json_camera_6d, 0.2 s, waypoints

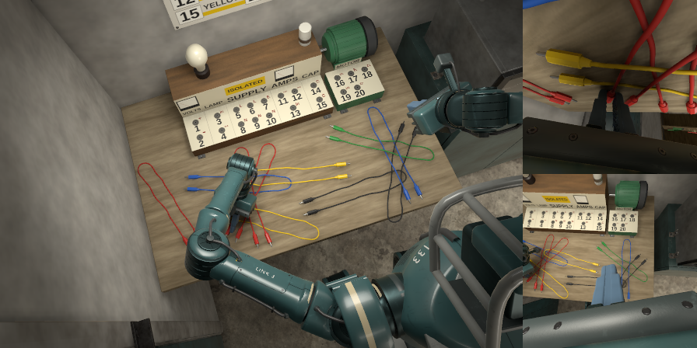R 317 -138 864, -17 -17 97, 83 -55 5, 0. L -92 151 1204, -19 82 54, 92 34 -20, 11. Base. Camera 2051, -8 -33 -94
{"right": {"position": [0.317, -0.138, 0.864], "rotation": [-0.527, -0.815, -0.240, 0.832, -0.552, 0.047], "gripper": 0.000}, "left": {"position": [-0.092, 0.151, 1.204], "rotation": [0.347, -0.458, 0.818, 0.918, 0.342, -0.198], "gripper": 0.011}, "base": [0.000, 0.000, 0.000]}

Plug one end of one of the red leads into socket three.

{"right": {"position": [0.317, -0.138, 0.864], "rotation": [-0.528, -0.815, -0.240, 0.832, -0.553, 0.047], "gripper": 0.000}, "left": {"position": [-0.091, 0.154, 1.206], "rotation": [0.350, -0.456, 0.818, 0.918, 0.339, -0.204], "gripper": 0.000}, "base": [0.000, 0.000, 0.000]}
